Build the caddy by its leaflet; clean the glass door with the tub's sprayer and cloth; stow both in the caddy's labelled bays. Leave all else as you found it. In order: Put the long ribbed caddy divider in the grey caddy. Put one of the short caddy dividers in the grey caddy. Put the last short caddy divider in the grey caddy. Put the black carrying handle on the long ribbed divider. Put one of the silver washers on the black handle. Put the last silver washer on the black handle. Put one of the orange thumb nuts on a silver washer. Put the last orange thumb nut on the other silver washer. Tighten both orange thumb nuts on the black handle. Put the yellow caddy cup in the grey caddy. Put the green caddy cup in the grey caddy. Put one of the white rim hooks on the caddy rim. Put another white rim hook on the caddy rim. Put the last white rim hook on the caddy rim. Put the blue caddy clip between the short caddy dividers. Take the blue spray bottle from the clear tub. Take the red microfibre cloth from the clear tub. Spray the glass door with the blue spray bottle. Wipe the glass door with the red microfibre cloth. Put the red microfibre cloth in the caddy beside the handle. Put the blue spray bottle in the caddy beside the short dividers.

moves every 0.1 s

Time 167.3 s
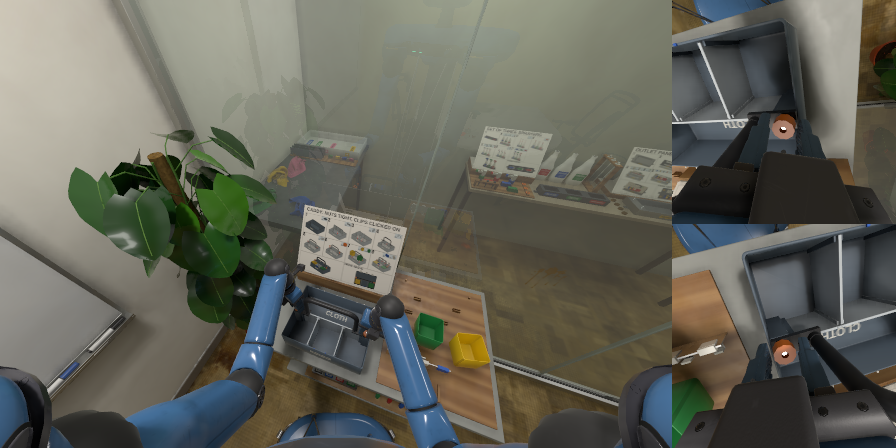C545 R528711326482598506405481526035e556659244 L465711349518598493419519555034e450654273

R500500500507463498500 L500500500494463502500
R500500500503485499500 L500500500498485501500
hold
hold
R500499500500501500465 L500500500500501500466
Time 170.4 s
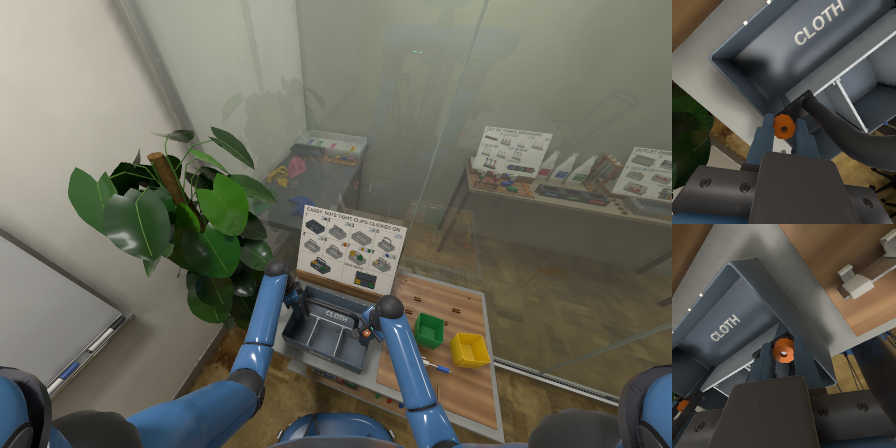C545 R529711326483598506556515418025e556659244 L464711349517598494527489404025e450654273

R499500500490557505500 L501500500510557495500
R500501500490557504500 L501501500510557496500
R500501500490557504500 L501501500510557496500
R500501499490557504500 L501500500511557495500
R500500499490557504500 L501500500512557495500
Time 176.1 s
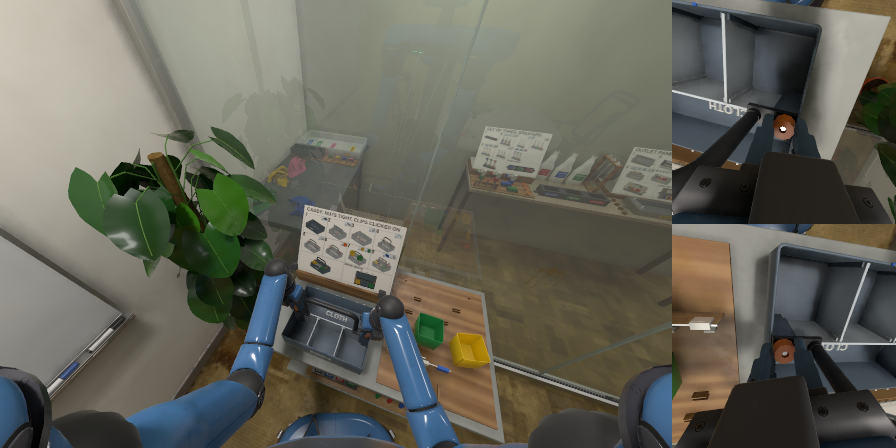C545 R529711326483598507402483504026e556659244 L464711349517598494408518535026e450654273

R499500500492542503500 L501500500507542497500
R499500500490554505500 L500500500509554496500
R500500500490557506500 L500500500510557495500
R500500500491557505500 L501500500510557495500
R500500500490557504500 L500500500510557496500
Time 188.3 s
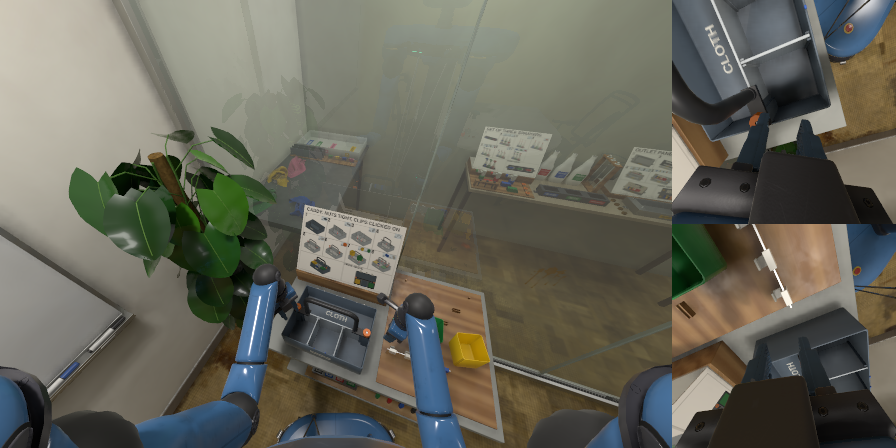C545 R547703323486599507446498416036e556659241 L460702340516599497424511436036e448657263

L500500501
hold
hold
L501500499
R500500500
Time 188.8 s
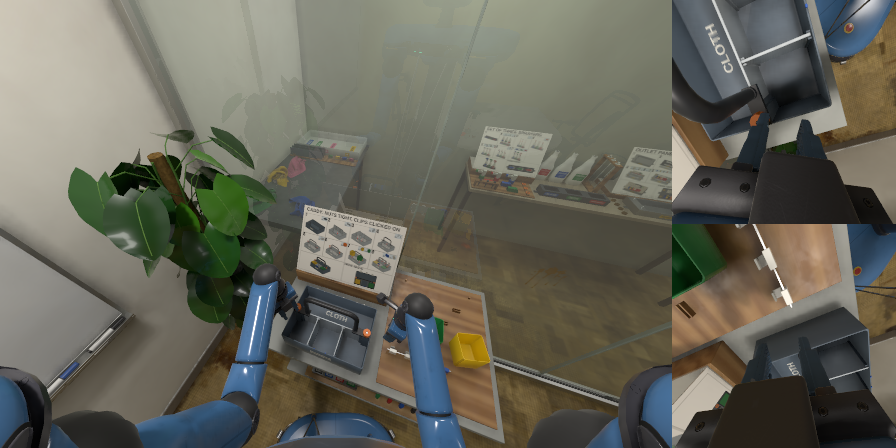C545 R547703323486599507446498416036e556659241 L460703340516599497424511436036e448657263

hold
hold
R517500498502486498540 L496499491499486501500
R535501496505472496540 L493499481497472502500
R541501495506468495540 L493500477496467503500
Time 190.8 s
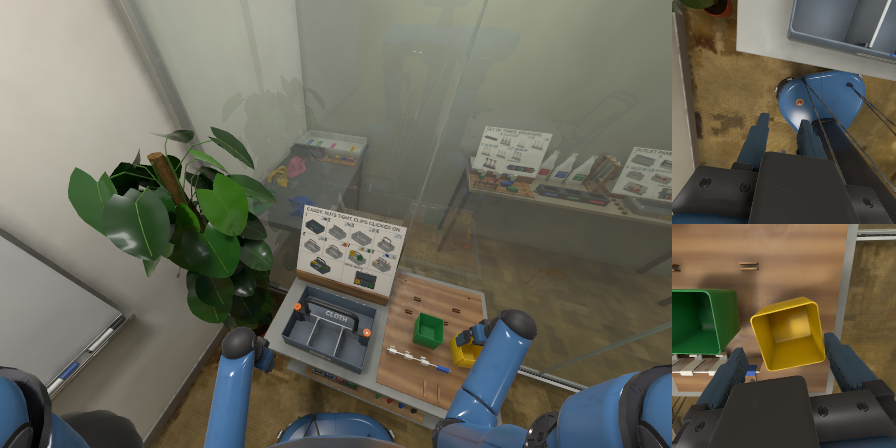C545 R618706316500600510599501487094e562658253 L445705299502600506596499473036e450655217

R507500499 L492502480499470501500
R502500500500499499500 L493502483500474501500
L495501488500481500500
L497500492500488500500
L499500496
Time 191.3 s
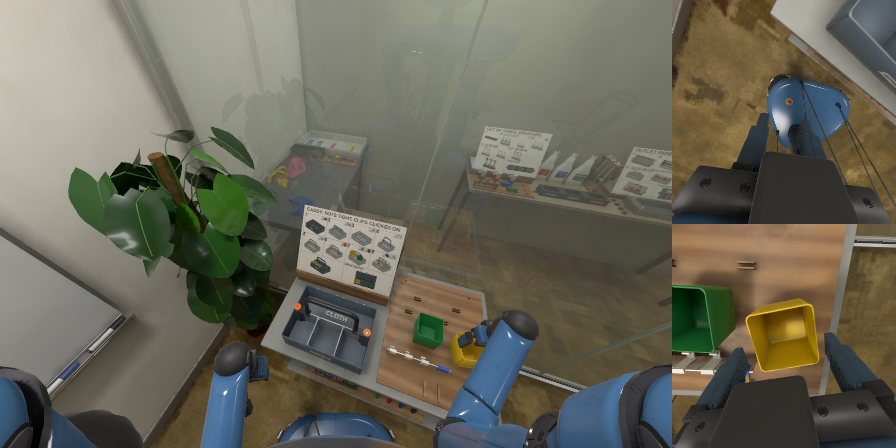C545 R619706315501599510599500490094e563658253 L443705291500600506599500511036e452652209

L500500499499499500500
hold
L500500500500500500500
hold
R500501500
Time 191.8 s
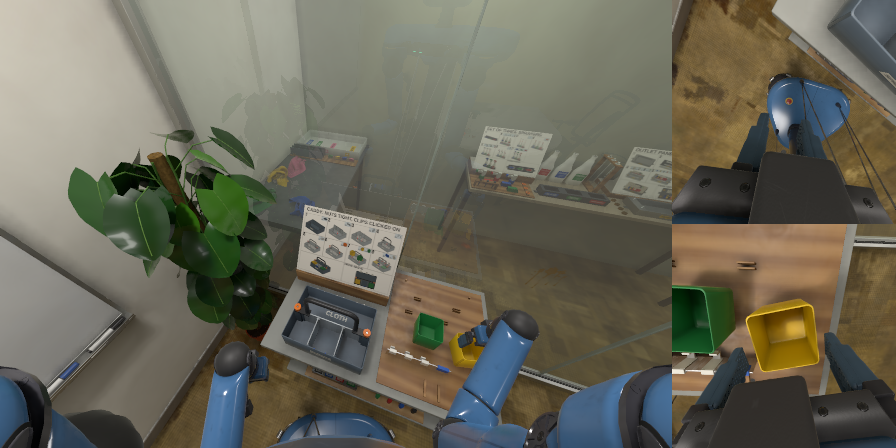C545 R619706315501599510599500490094e563658253 L443705291500600505599500511036e452652209

R500507500500499500500
R500513501
R500515501
R500513500
R500508499
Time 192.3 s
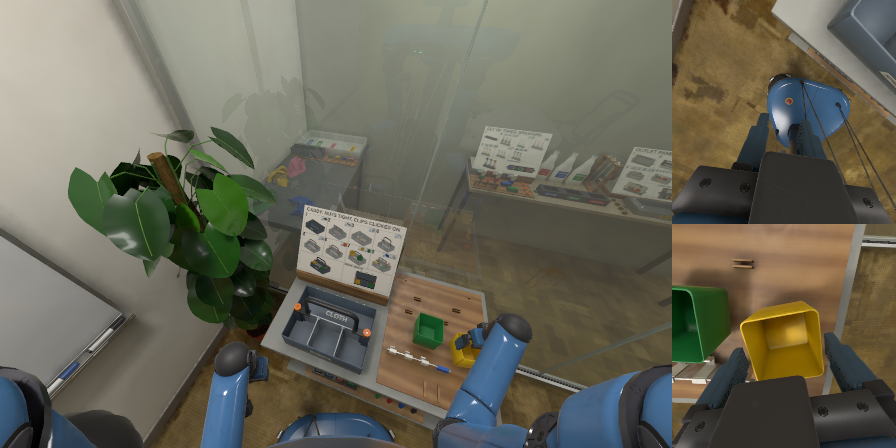C545 R619713316501600510600500491094e563658252 L443705291500600505599500511036e452652209

L500500500
hold
hold
R499500500500500500460
R499500500500499500460
R500500500500500500460
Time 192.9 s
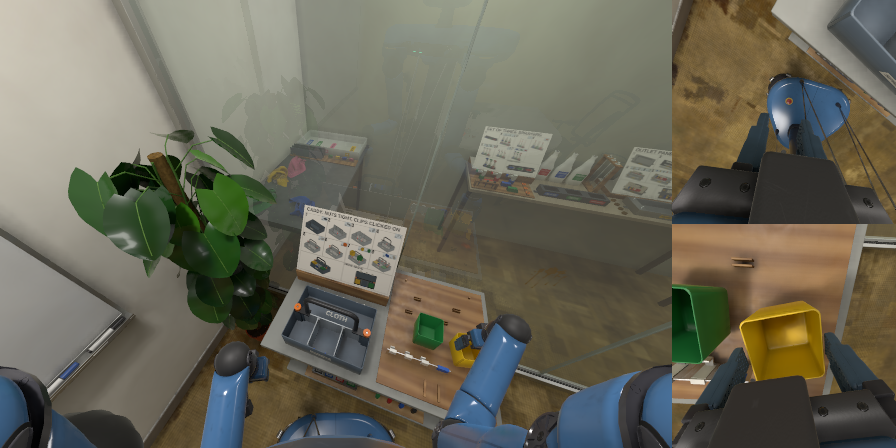C545 R619713316501600510600500491094e562658252 L443705291500600505599500511036e452652209

hold
R500499500500500500460
R500499500500500500490
R500493500500500500490
R500483500501500500490
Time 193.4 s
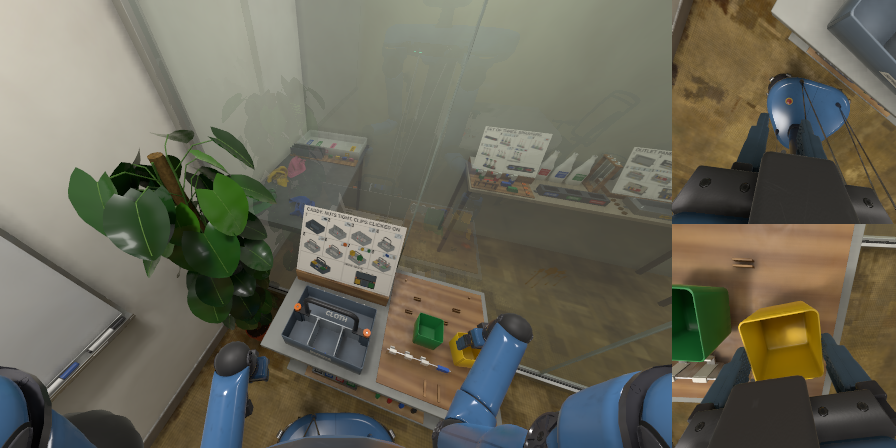C545 R619711316501599510600500491086e562658252 L443705291500600505599500511036e452652209

R501468501502500499500
R501454501502500498500
R498449500502500498500
R492454499502500498500
R481467498502500499500
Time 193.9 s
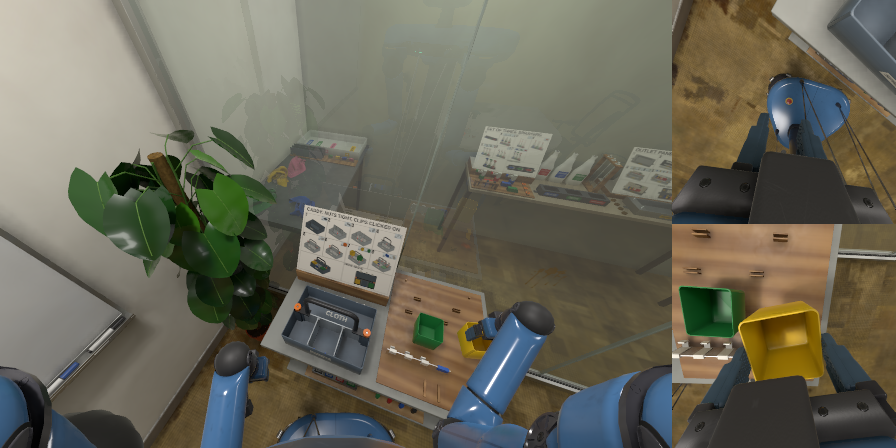C545 R617688316505599515599496490086e563658253 L443705291500600505599500511036e452652209

R466483496501501500500
R453495495501502501500
R444499493501503502500
R439500491500503503500
R438501491500502503500
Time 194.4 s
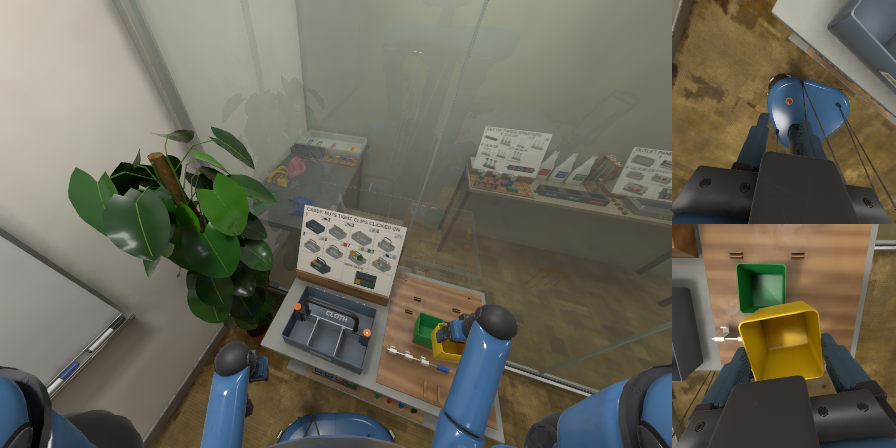C545 R589685312504599515599498486086e553658240 L443705291500600505599500511036e452652209

R438501492501502503500
R438501492501503503500
R438501492501503503500
R439501492500503503500
R438501492500502504500
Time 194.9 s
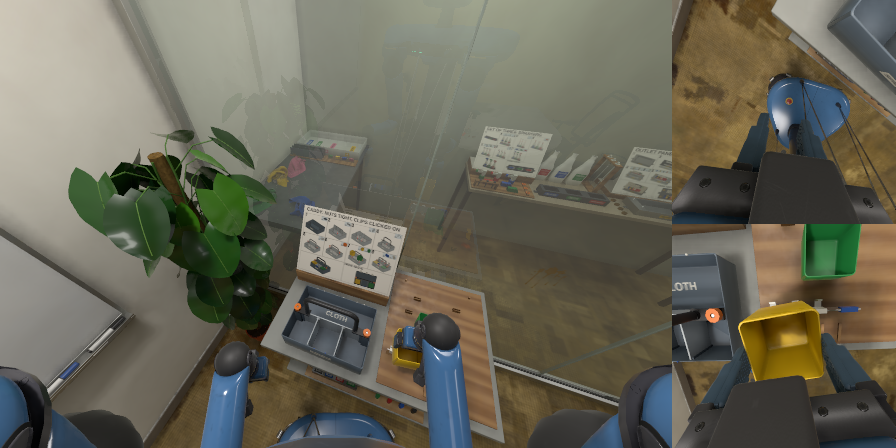C545 R555685307501599516598502480086e555656224 L443705291500600505599500511036e452652209

R438501492501502504500
R438501492501503503500
R438501492500503503500
R438502495500502503500
R437502499500502503500
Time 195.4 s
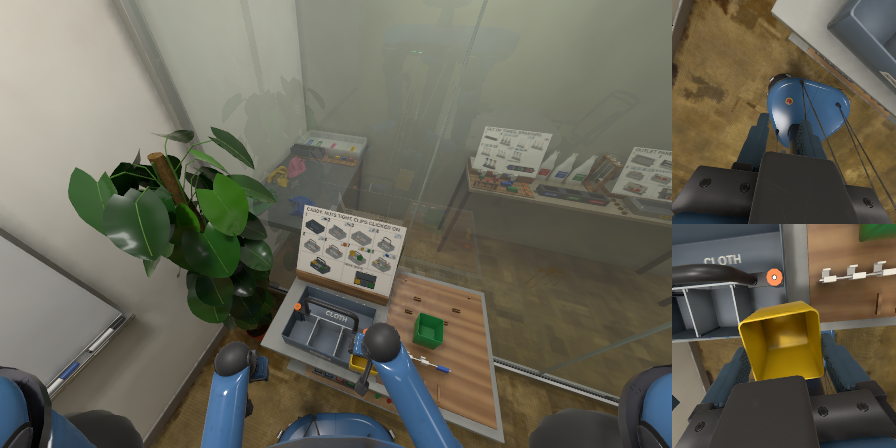C545 R521686303498598518597506475086e566657230 L443705291500600505599500511036e452652209

R438502506499503502500
R441503515498503501500
R444504525498503500500
R447504533497503499500
R450504537497502499500
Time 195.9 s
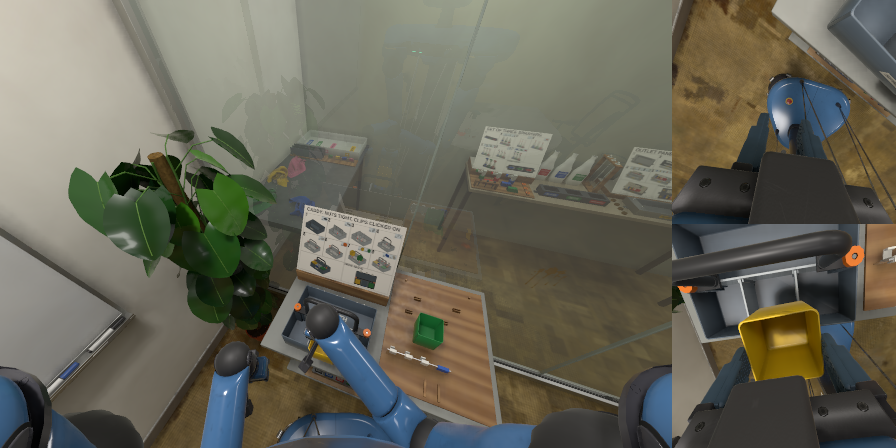C545 R491688314500599513595504470086e548658253 L443705291500600505599500511036e452652209

R451504538498502499500
R454504536498502499500
R458503532498502499500
R467502525499502499500
R477501518
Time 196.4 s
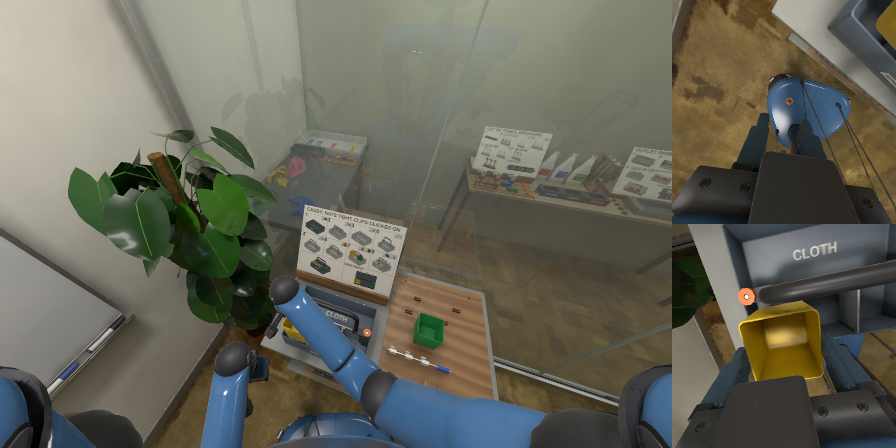C545 R469690330504599510594500466086e527650272 L443705291500600505599500511036e452652209

R488500510500500500500
R496499504
hold
hold
hold
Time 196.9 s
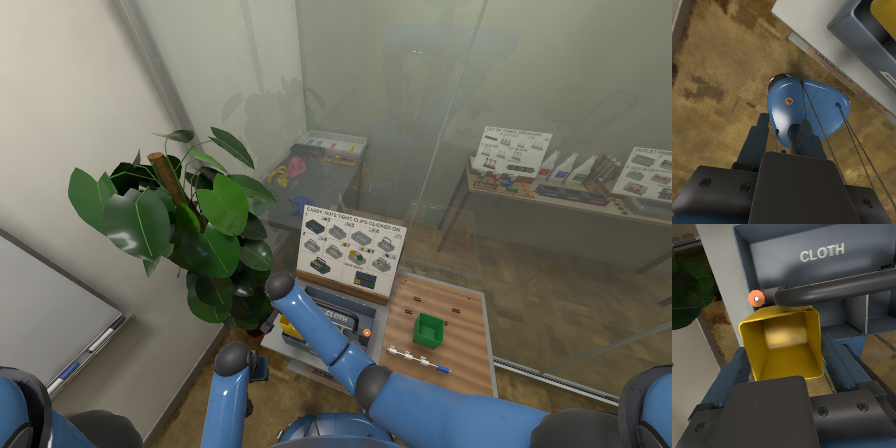C545 R467690332503599510594500466086e523648274 L443705291500600505599500511036e452652209

R499508500
R499516501499500500500
R500524500
R500529500
R500532500
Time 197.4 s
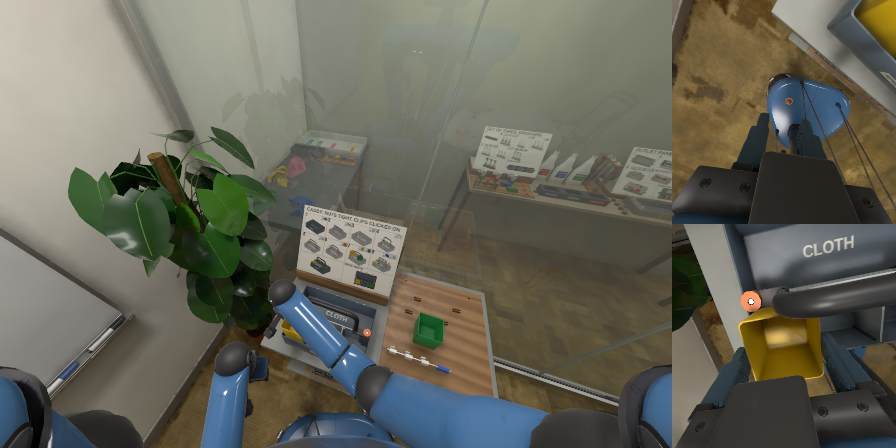C545 R467702332504600509594499466086e524648274 L443705291500600505599500511036e452652209

R500531500
R500526499
R500519499
R500512500
R501508500
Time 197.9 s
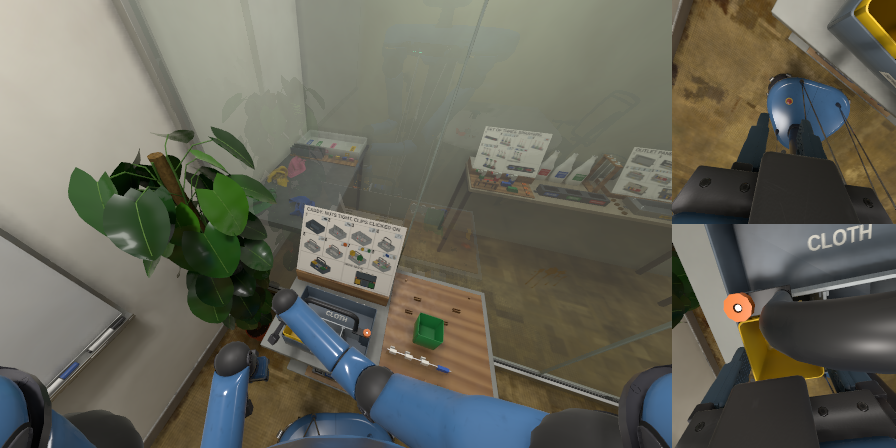C545 R467714332504600509594500466086e524648274 L443705291500600505599500511036e452652209

R500504500
hold
hold
R500501500500500501510
hold
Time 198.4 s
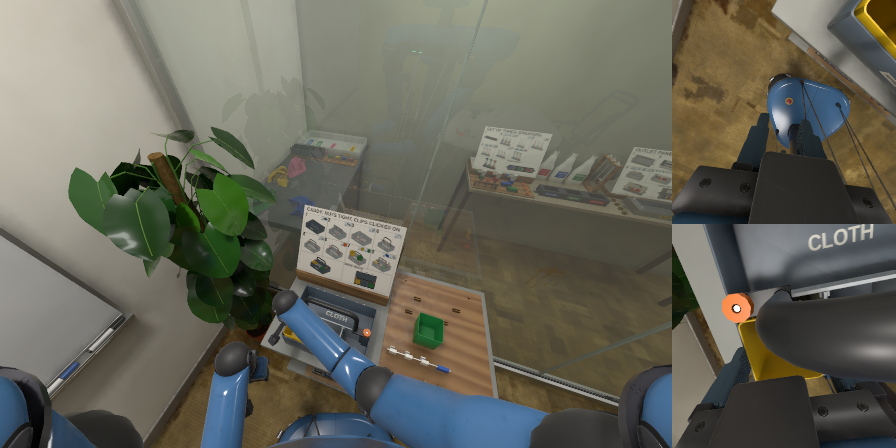C545 R467714332503600509594500466087e524648274 L443705291500600505599500511036e452652209

hold
hold
hold
hold
R501498500
R501490500
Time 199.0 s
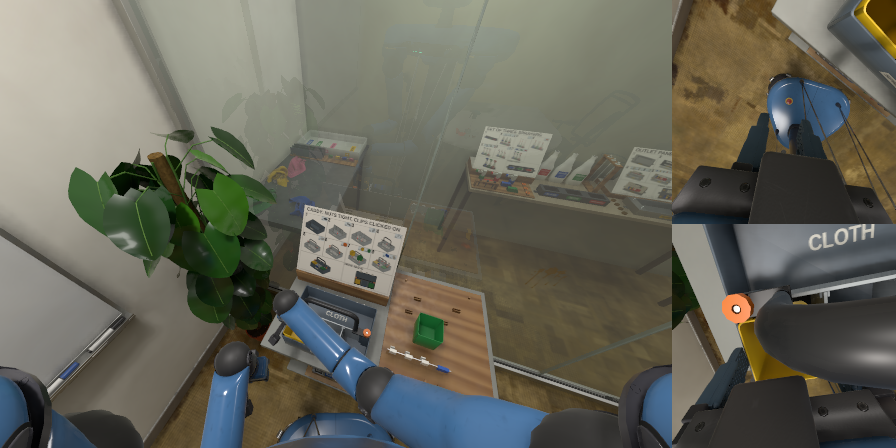C545 R467714332503600509594501466094e525648274 L443705291500600505599500511036e452652209

R501483499
R507484498
R516488495
R531491490
R545492485
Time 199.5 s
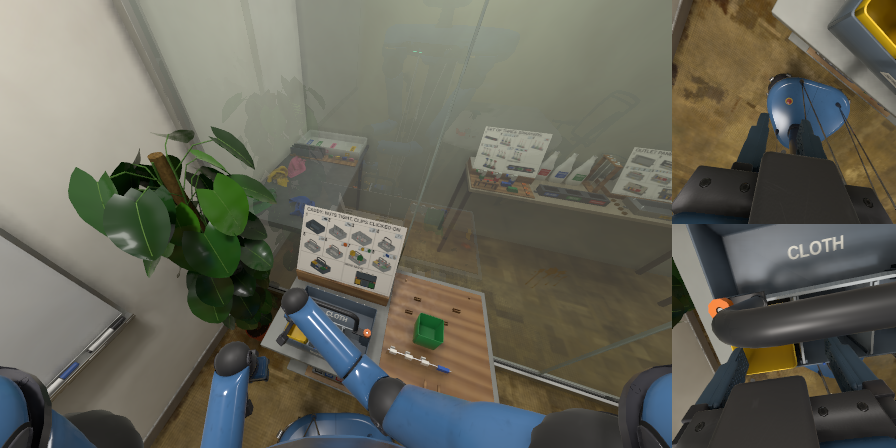C545 R477707329503600509594501466094e531652269 L443705291500600505599500511036e452652209

R555492483500501499500
R559492482
R559492482
R558492482
R559493483
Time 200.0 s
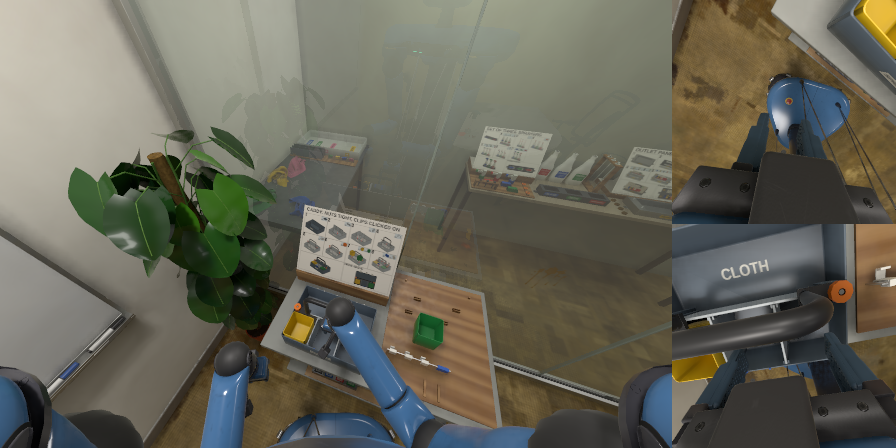C545 R509702320503600509594501466094e551658252 L443705291500600505599500511036e452652209

R560494485
R561496491500501499500
R562499498
R561503506
R560505512500501499500
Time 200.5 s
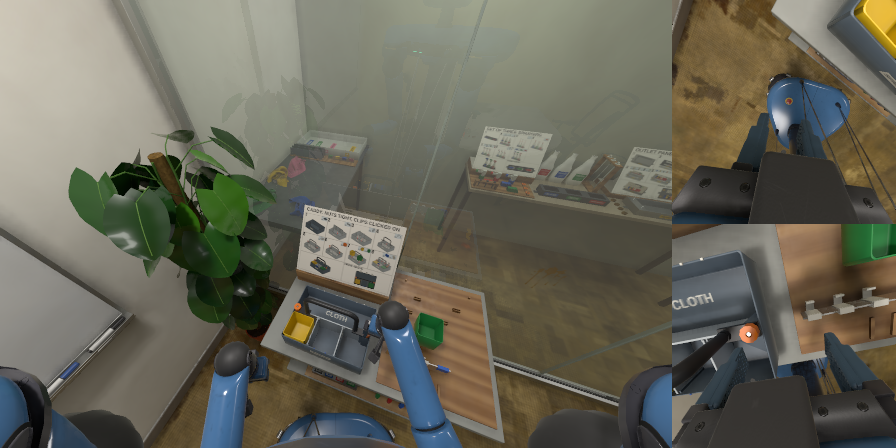C545 R542701319503600509594501465094e558658237 L443705292500600505599500511036e452652209

R560506516
R560507518
R561507517
R560506516
R555506515500501499500
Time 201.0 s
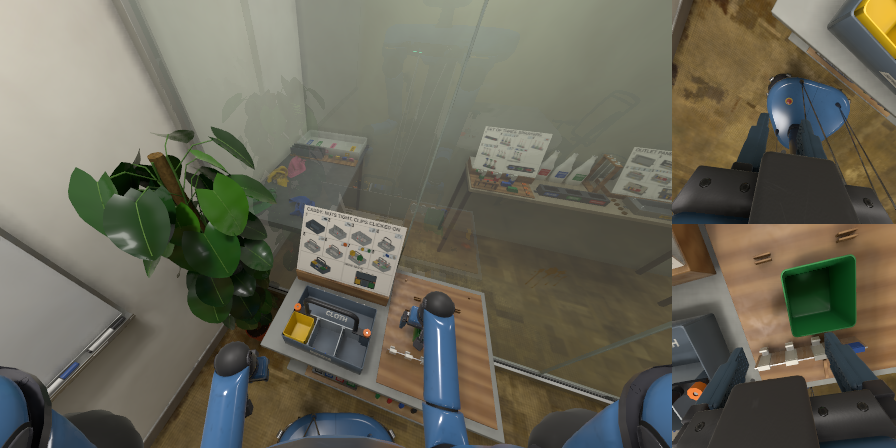C545 R574705327503600509593501464094e555659244 L443705291500600505599500511036e452652209

R548505514
R535503510
R522502506
R510501503
R503500501
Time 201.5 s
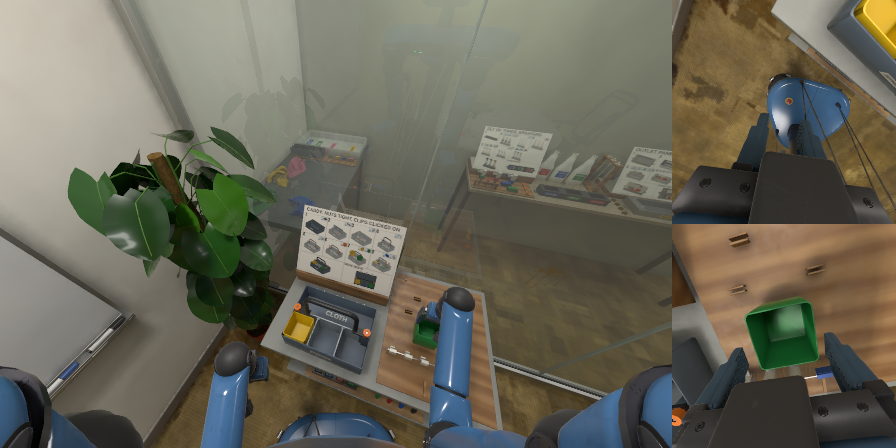C545 R587706331503600509593500463094e558658251 L443705291500600505599500511036e452652209

hold
hold
R500505502500499500500
R500510503500498500500
R500512502500498500500
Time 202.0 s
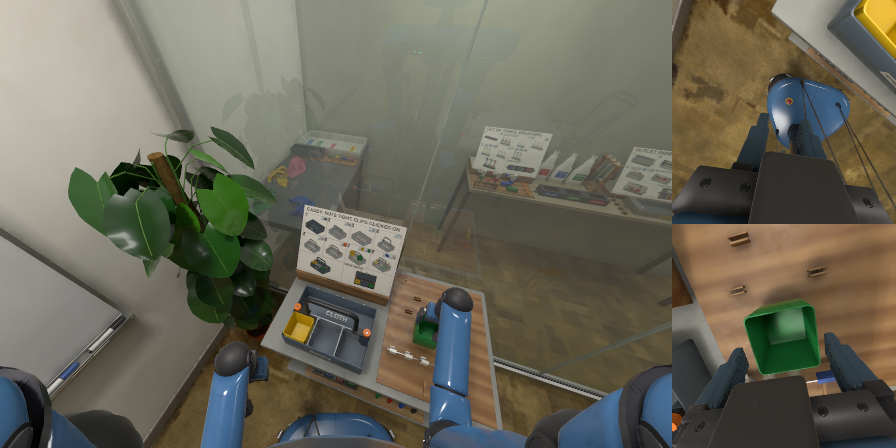C545 R587709332503600509594500465094e558658252 L443705291500600505599500511036e452652209

R501511501
R500510500500499500500
R500507500
R500504499
hold
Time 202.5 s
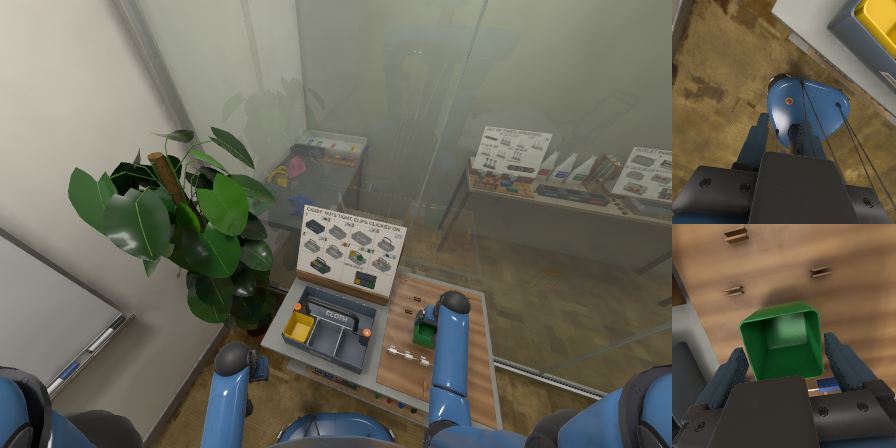C545 R588713332503600509594500466094e558658252 L443705291500600505599500511036e452652209

R500500500
hold
R500500500500500500460
R500500500500500500460
R500499500500500500460
R500499500500500500460
R500498500501500500490
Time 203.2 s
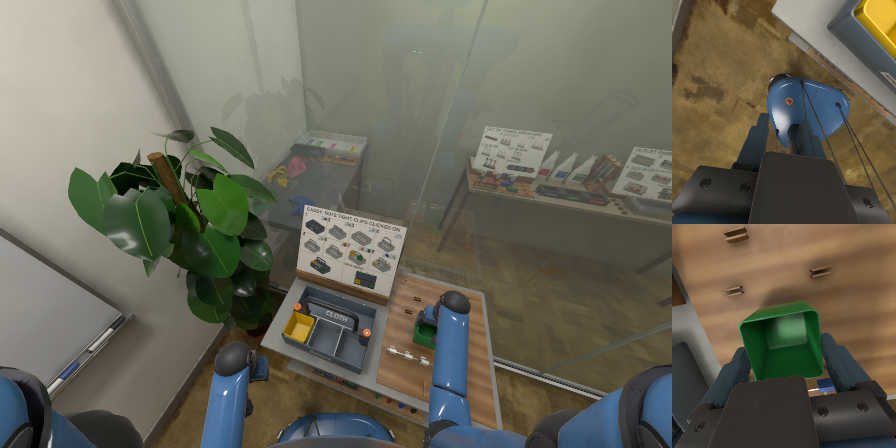C545 R588713332503600509594500466086e558658252 L443705291500600505599500511036e452652209

R500489500500500500490
R499479499500500500490
R492475496
R483476491
R470478484501500501500
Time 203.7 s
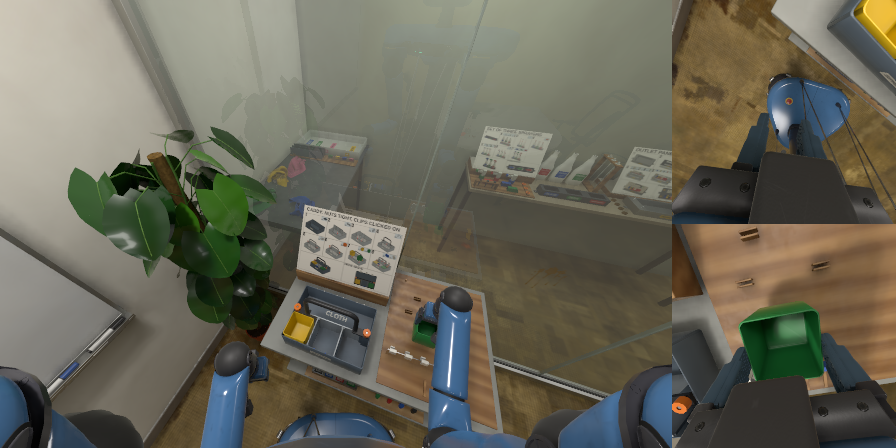C545 R582702329503599510594500466086e557659249 L443705291500600505599500511036e452652209

R458481478502500501500
R450482474502500501500
R447481473502500502500
R447481473502500502500
R447481473502499502500
